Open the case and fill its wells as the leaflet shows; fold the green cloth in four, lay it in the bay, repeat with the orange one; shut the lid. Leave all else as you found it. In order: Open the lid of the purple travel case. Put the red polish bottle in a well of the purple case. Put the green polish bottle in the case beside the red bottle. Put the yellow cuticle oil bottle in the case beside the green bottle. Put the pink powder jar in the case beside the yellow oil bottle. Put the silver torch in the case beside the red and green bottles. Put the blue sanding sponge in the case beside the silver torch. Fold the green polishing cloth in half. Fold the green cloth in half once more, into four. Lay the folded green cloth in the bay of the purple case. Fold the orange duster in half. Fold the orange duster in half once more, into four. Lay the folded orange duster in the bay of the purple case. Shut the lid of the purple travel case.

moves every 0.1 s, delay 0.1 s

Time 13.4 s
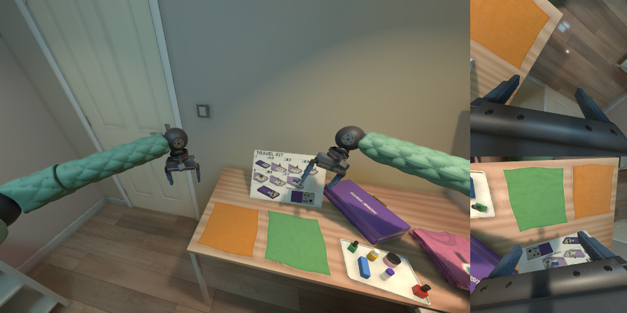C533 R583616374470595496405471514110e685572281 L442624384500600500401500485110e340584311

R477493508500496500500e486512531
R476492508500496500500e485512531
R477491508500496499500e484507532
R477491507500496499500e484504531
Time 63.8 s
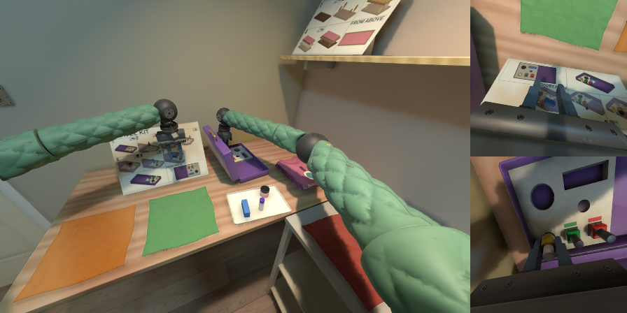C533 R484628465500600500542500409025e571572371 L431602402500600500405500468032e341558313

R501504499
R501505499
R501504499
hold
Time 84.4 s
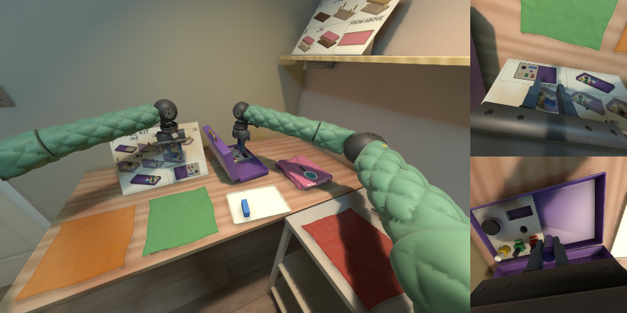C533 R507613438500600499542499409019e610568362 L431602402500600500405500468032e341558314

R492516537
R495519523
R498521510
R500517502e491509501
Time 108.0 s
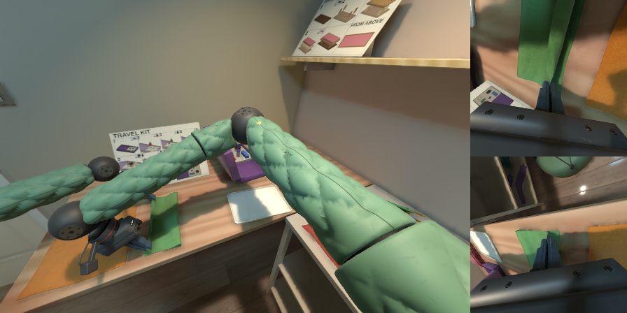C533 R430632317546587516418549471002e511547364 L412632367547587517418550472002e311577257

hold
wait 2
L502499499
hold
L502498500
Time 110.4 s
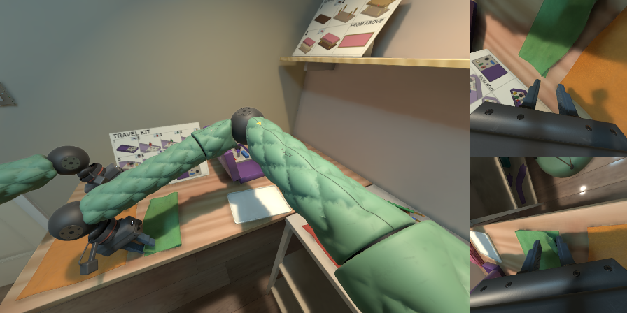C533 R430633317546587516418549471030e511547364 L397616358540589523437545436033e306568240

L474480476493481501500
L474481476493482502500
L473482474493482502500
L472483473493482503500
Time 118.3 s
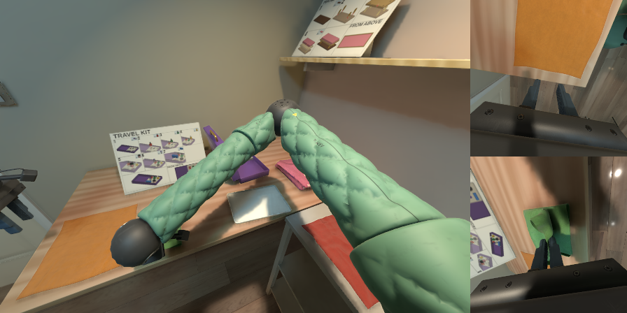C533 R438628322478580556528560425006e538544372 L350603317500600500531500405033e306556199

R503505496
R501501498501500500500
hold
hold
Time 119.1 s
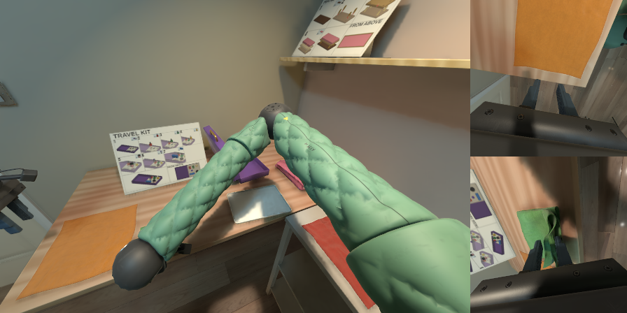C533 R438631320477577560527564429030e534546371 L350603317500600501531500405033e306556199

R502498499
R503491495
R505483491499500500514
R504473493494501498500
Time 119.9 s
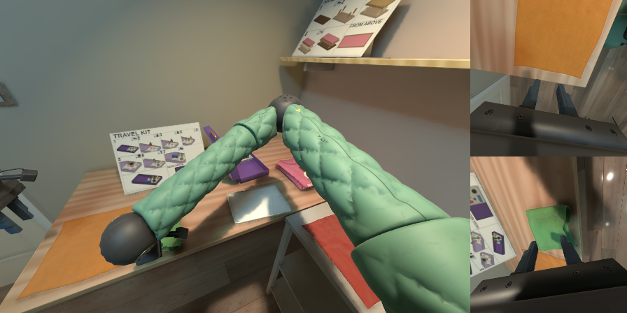C533 R439618320482586548530551420044e542539372 L350603317500600501531500405033e306556199

R488491530483501494500e519513504
R486500532484500494500e510517503
R487507531485500495500
R490510524485501495500
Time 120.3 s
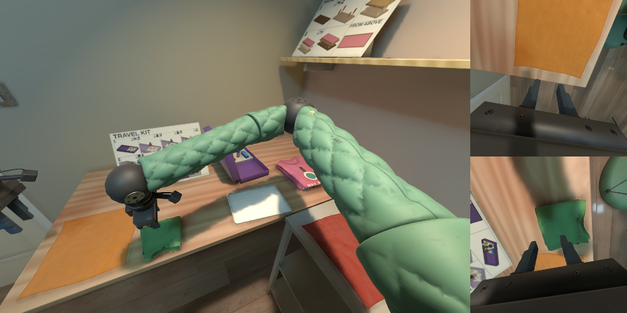C533 R435614330490595528532530410044e551543373 L350603317500600501531500405033e306556199

R493509519485501494500
R495508512488500495500
R497506509491500497500
R499503504
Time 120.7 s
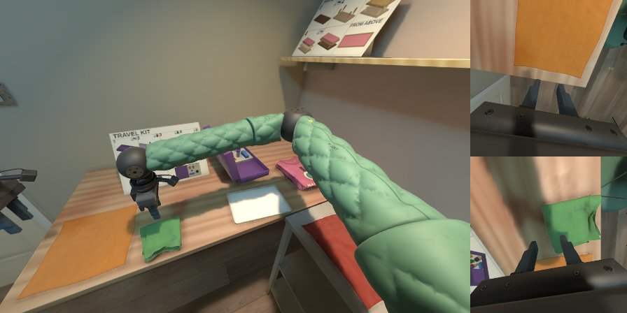C533 R431618340498600506533506406044e552551373 L350603317500600500531500405033e306556198

R500500501
hold
hold
R502505495
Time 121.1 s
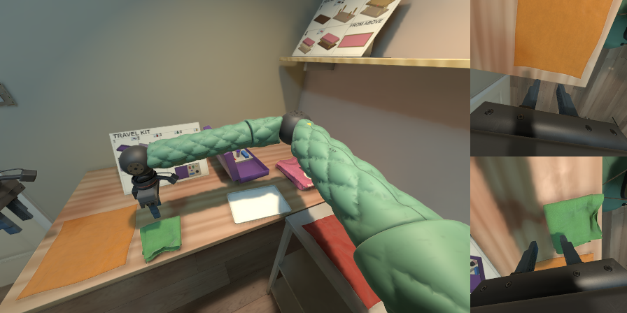C533 R430620342500600500533500406044e552553374 L350602317500600501531500405033e306556198

R504511492500499500500
R504516491
R503518492500499500500
R503519493e495512500
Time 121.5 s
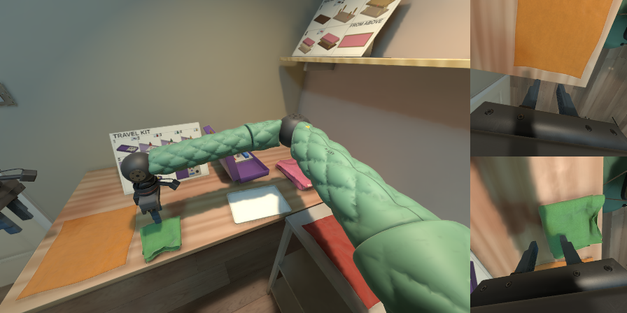C533 R431625340500600500534500406044e552555374 L350603317500600500531500405033e306556198

R502516496e496509500
R501515498
R501516499
R501513500
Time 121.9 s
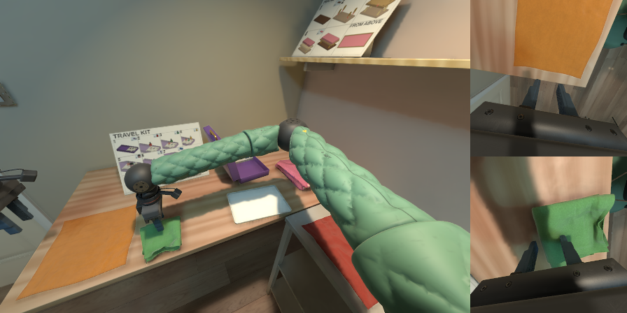C533 R431633338500600500535500406044e551559374 L350603317500600500531500405033e306556198

R501511500
R501505499
R502502499
hold
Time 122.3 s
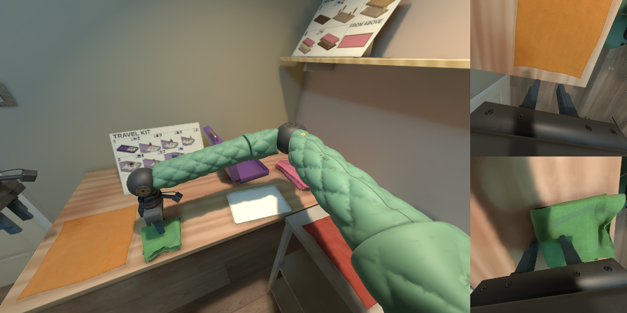C533 R431637338500600500535500406044e550562374 L350603317500600501531500405033e306556199

hold
R502502499500500500487
R502502497501500500473
R503502495
R503502494501500500490
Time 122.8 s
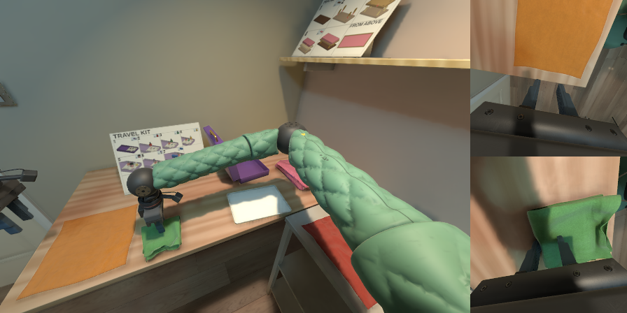C533 R431637338500600500535500406023e551562374 L350603317500600500531500405033e306556199

R504502494500500500491
R504502492500500500491
R504502492501500500490
R503502494501500500491
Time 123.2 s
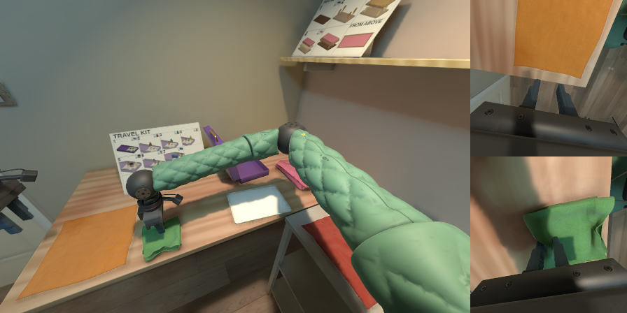C533 R432637336500600499535499406018e551563374 L350603317500600500531500405033e306556199

R503502496500500500494
R502502498500500500493
hold
hold
hold
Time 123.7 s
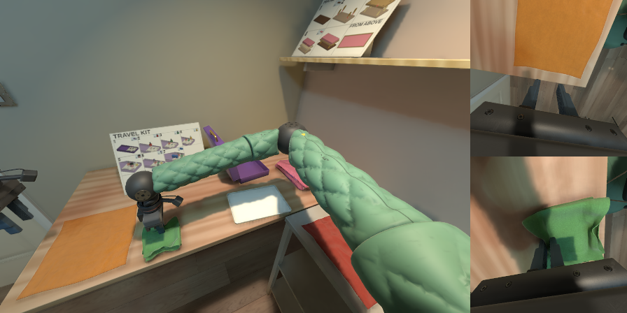C533 R433637334500600500535500406008e551562374 L350603317500600501531500405033e306556199

hold
R502492497
R503481495
R504466491e500481500 Le499501503
R506456487e501474500
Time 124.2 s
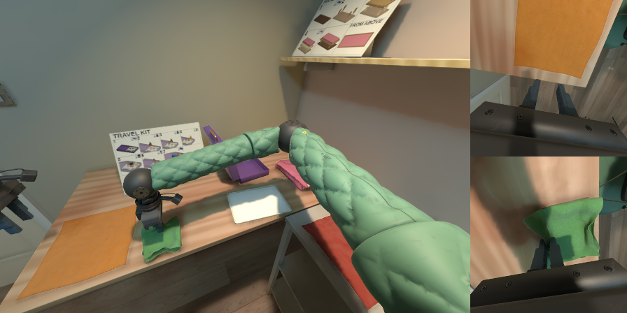C533 R433632333500600500535500406007e551561374 L350603317500600500531500405033e306556198

R507449484
R509448482
R512448488
R518452497
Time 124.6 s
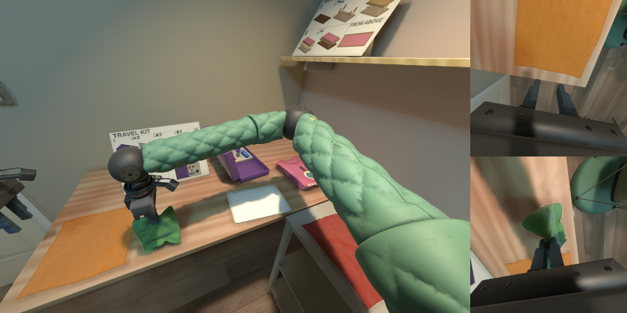C533 R436610326500600500535500406007e552548373 L350602317500600501531500405033e306556199

R529464511e531483499
R539477524500499500500e545491499
R544488530e552500498
R546493530e553504496
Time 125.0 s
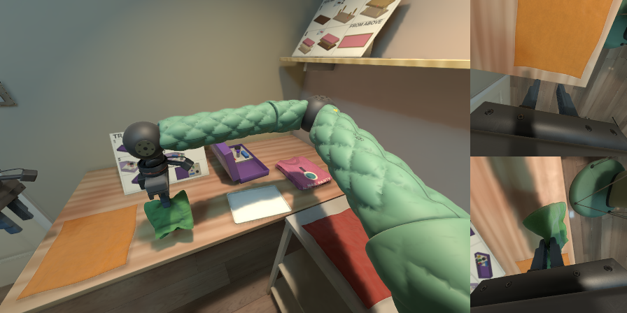C533 R449598333500600500536500407007e566541373 L350603317500600501531500405033e306556199

R546495530e552506494
R547495530500499500500e553505491
R546496529e551505489
R547496531e549504486
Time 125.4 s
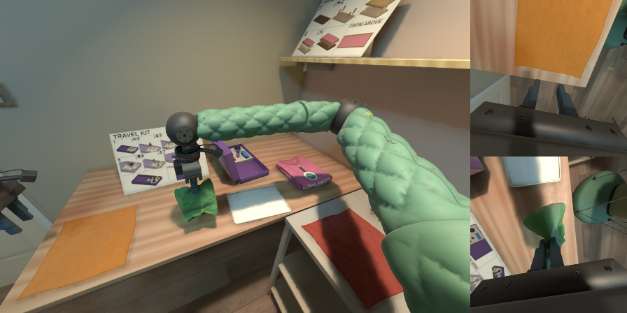C533 R466596344499600500536500407007e590542369 L350603317500600501531500405033e305556198

R546495531
R546496531500499499500
R546495532
R546496531e541504482
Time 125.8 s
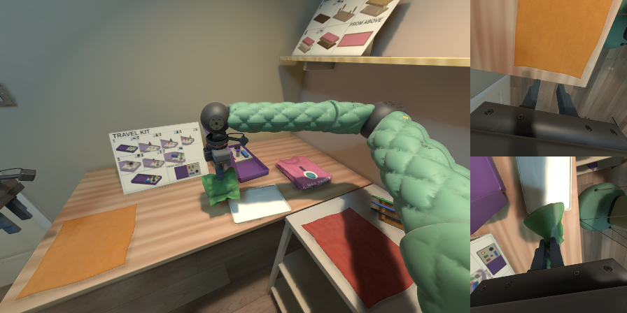C533 R485594358500600500537500407007e612543362 L350602317500600501531500405033e305556198

R545496530501499500500e538503481
R547495531e536504480
R546496531e532506481
R544496532e528505482
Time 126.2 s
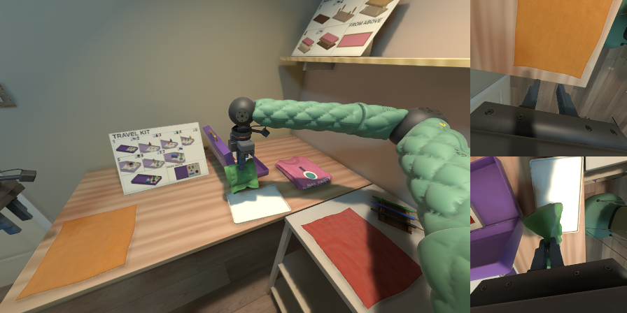C533 R507593373500600500538500408007e629545353 L349602317500600501531500405033e305556198

R541498536500499500500e522506485
R536499541500498500500e516505489
R526500546500498500500
R517505549501498500500
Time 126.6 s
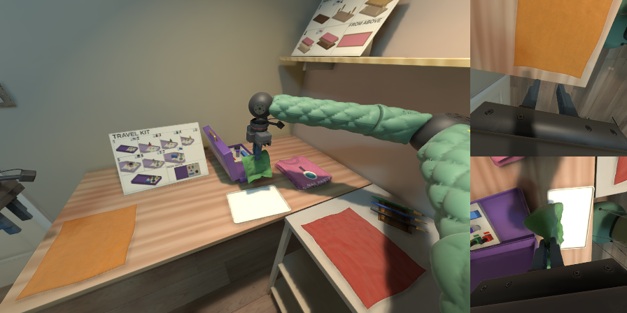C533 R523593390500600500540500408007e640546345 L349602317500600501531500405033e305556198

R506516542
R499527532501499500500
R496533521e486513511
R494533515
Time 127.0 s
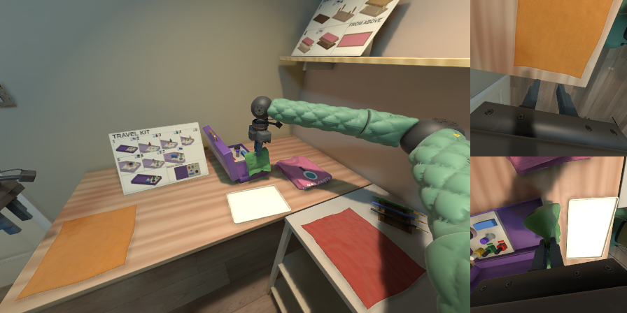C533 R525601406500600500542500409007e638551347 L349603317500600500531500405033e305556198

R491527518
R488522524
R486520528500500500500
R487521528
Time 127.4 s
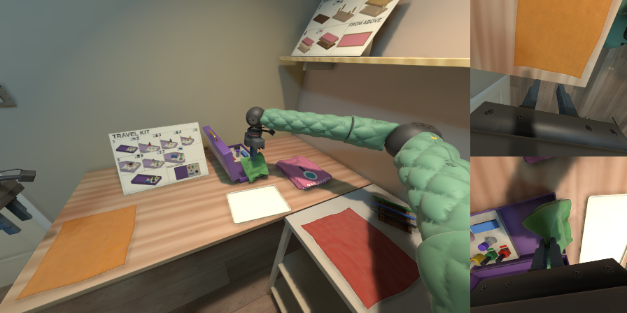C533 R521613415500600500542500409007e632555352 L349602317500600501531500405033e305556198

R489523526e475510515
R490525523
R492528519
R493529514
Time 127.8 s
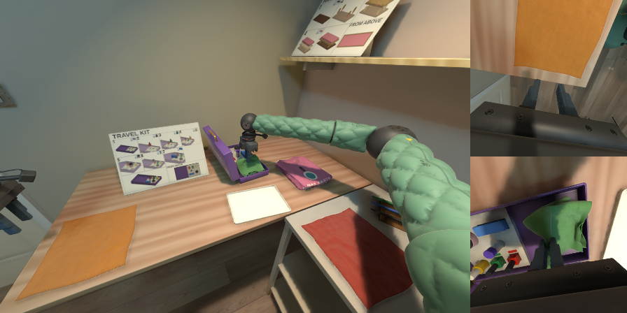C533 R516624426500600499542499409007e623560357 L349603316500600501531500405033e305556198

R496523510
R498516505
R500507501
hold
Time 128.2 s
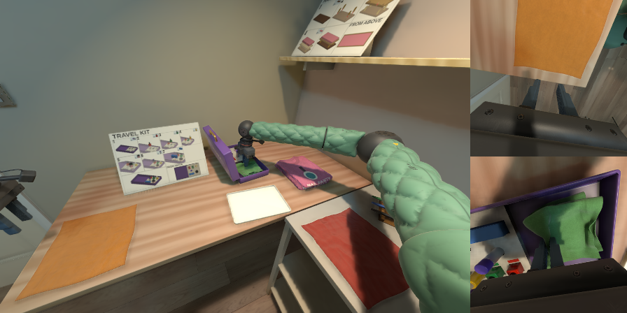C533 R514633430500600500542500409007e619565359 L349603316500600500531500405033e305556197

hold
hold
R501499500500500500522 L504500491
R501497500 L507502481
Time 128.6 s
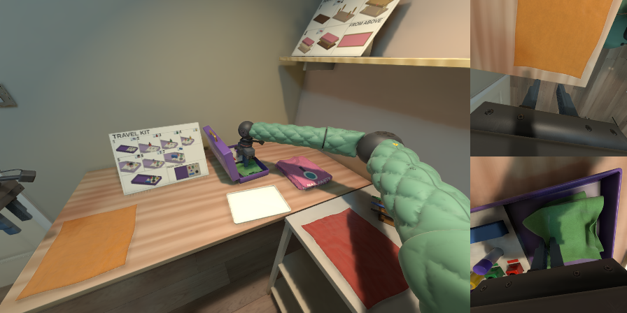C533 R514633430500600500542500409007e619565359 L350603316500600501531500405033e305556198

R501489498e496496502 L511507469
R502479494501500500507e499489501 L513513460500499501500
R502470483 L514519458
R502468470 L513523460
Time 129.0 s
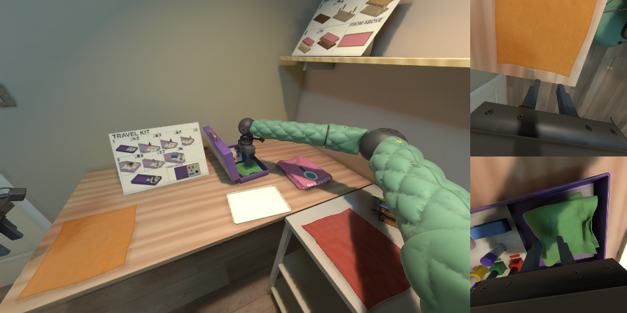C533 R514628428500600501542501409032e620562359 L354607302499600501532501405033e308553186

R502476458500501500500 L511523467e508496476
R503487450 L509521474
R503493446499501500500 L506516483
R502494445499501500500e517499490 L505511489499500500500
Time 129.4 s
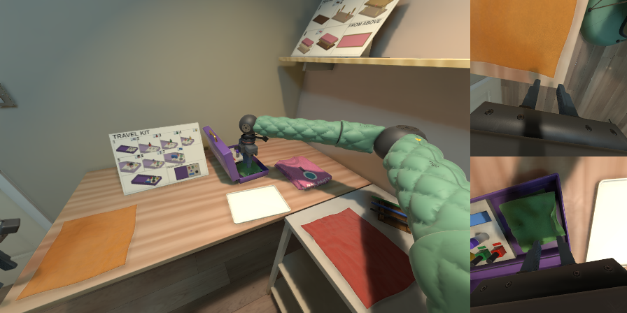C533 R515620413500600501541501409032e627559356 L357617291499600501532501405033e312551173

R500494446499501500500e513498492 L502505495
R497493446499501500500e507496495
R491493446499501500500
R485493447
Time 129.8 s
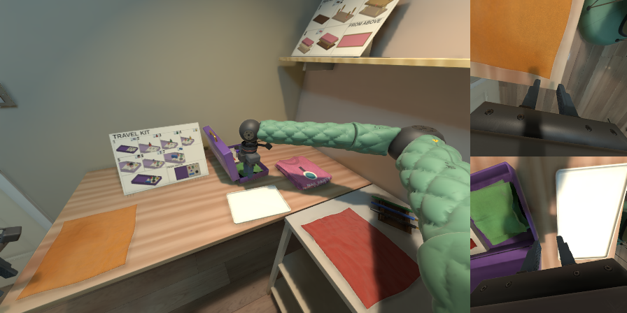C533 R514617391500600501540501408032e634557351 L358620288499600500532500405033e313550171

R478495450499501500500
R472496454
R466496458e470497518
R462497463500501500500 Le498500505
